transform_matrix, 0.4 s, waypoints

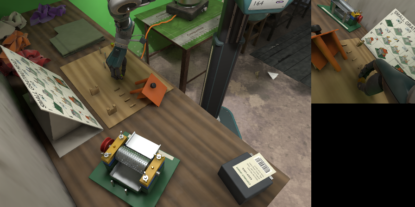R 56 -556 846, 0 1 -100, 84 -55 0, 12, tips 16 32 124, 24 57 125, 6 61 126, -10 41 60, -21 40 54. Base. Camera 837 -440 1556, -64 4 -77, 8 100 -2
matrix: 0.549 0.836 -0.001 0.056 0.836 -0.549 0.007 -0.556 0.006 -0.004 -1.000 0.846; gripper: 0.012; thumb: 0.016 0.032 0.124; index: 0.024 0.057 0.125; middle: 0.006 0.061 0.126; ring: -0.010 0.041 0.060; little: -0.021 0.040 0.054
base: 0.000 0.000 0.000

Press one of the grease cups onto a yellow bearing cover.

matrix: 0.451 0.893 -0.005 0.117 0.893 -0.451 0.007 -0.541 0.004 -0.007 -1.000 0.927; gripper: 0.000; thumb: 0.017 0.040 0.122; index: 0.023 0.054 0.124; middle: 0.006 0.057 0.124; ring: -0.010 0.042 0.058; little: -0.021 0.041 0.053
